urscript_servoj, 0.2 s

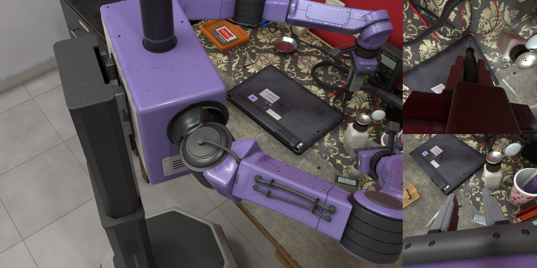R joints 112 57 37 103 4 -35 87, 512 -169 177, 20 79 -58, 97 -24 0, 42. L joints 76 2 106 41 35 108 162, 637 53 160, -1 0 -100, -34 -94 1, 23. Torso joints 784. Base. Camera -107 -685 1096, 21 59 -78, 94 -34 -1
servoj([1.9531, 0.9981, 0.6446, 1.7946, 0.0720, -0.6178, 1.5150]) # right
rq_move(142) # right
servoj([1.3212, 0.0415, 1.8520, 0.7087, 0.6088, 1.8906, 2.8253]) # left
rq_move(192) # left
set_torso([0.784])
set_base([0.000, 0.000, 0.0000])

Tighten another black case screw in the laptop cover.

servoj([1.9519, 0.9971, 0.6454, 1.7932, 0.0728, -0.6184, 1.5149]) # right
servoj([1.3414, 0.0503, 1.7893, 0.7147, 0.6833, 1.8542, 2.3279]) # left
rq_move(255) # left
set_base([0.000, 0.000, -0.0002])
